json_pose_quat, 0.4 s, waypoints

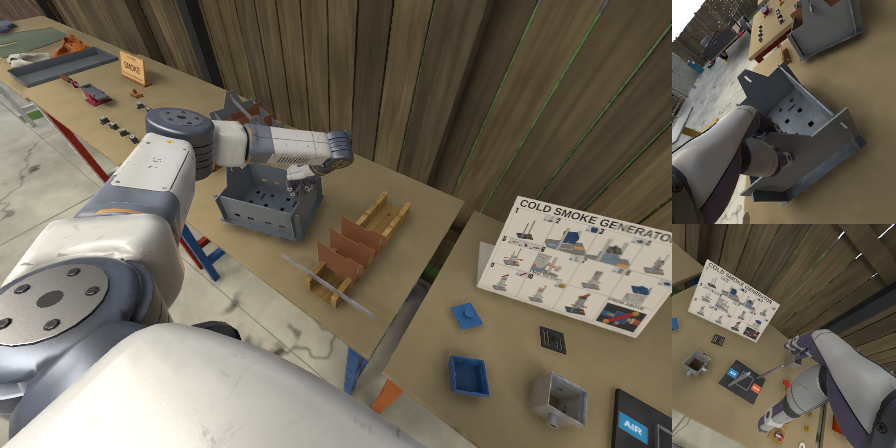R 364 -467 508, 0 0 -100, 100 0 0, 96, tips 15 -12 123, 21 106 124, 4 106 125, -13 107 122, -28 104 102. L 577 453 145, 0 7 -100, 11 -99 -6, 0, tips 15 -41 125, 21 -54 126, 4 -53 125, -13 -51 122, -28 -51 109. Head 33 50. Camera 116 42 714, 54 35 -77, 54 -84 0
{"right": {"position": [0.364, -0.467, 0.508], "rotation": [0.000, -0.707, -0.707, 0.000], "gripper": 0.096, "thumb": [0.015, -0.012, 0.123], "index": [0.021, 0.106, 0.124], "middle": [0.004, 0.106, 0.125], "ring": [-0.013, 0.107, 0.122], "little": [-0.028, 0.104, 0.102]}, "left": {"position": [0.577, 0.453, 0.145], "rotation": [0.033, -0.998, -0.055, -0.004], "gripper": 0.000, "thumb": [0.015, -0.041, 0.125], "index": [0.021, -0.054, 0.126], "middle": [0.004, -0.053, 0.125], "ring": [-0.013, -0.051, 0.122], "little": [-0.028, -0.051, 0.109]}, "head": [0.574, 0.873]}

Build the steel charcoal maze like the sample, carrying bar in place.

{"right": {"position": [0.362, -0.468, 0.508], "rotation": [0.000, -0.708, -0.706, 0.000]}, "left": {"position": [0.576, 0.454, 0.138], "rotation": [0.030, -0.998, -0.049, 0.000], "gripper": 0.001, "thumb": [0.015, -0.059, 0.117], "index": [0.020, -0.043, 0.122], "middle": [0.004, -0.050, 0.124], "ring": [-0.012, -0.049, 0.121]}}
